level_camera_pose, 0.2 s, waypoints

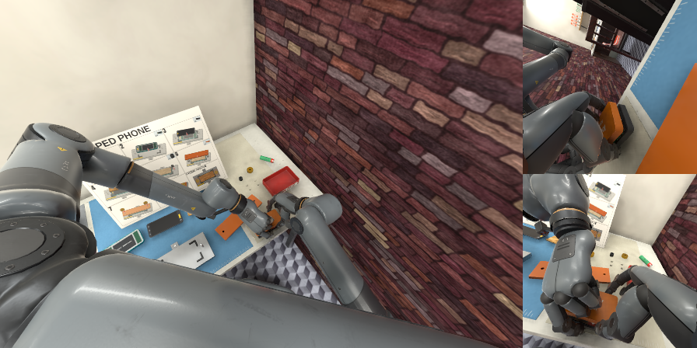R 49 648 262, -29 94 -17, -40 4 92, 30, tips 17 13 124, 26 74 125, 6 45 63, -14 43 56. L 17 670 241, 47 84 27, -61 9 78, 25, tips 13 -21 123, 27 -81 124, 6 -45 64, -14 -43 56. Base. Head 12 56. Camera 1507, 0 83 56, 100 0 0
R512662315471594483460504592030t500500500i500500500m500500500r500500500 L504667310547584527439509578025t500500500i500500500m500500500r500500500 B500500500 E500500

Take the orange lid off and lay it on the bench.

R512662316470594483460504592014t508540488i497463485 L504670311545585529438506578010t508464487i497538488
